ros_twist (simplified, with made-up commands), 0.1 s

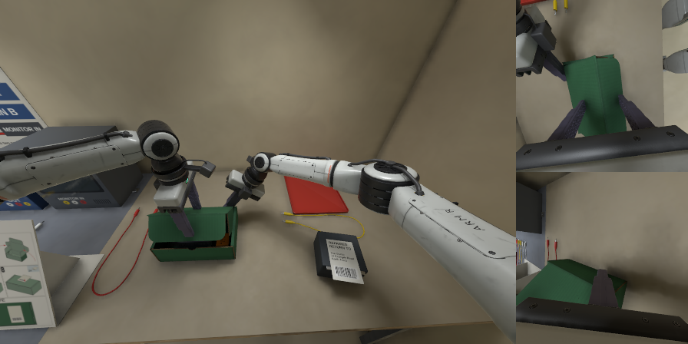R 596 27 55, 9 57 -82, -12 -81 -57, 0. L 487 113 159, 5 -1 -100, -99 15 -5, 79. Base. Camera 154 -16 572, 77 -14 -62, -18 -98 0

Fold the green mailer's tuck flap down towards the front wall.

right_twist: {linear: {x: 0.000, y: 0.000, z: 0.000}, angular: {x: 0.00, y: 0.00, z: 0.00}}
right_gripper: {position: 0.000}
left_twist: {linear: {x: 0.022, y: 0.000, z: -0.073}, angular: {x: 0.03, y: -0.09, z: 0.00}}
left_gripper: {position: 0.078}
cmd_vel: {linear: {x: 0.000, y: 0.000}, angular: {z: 0.00}}
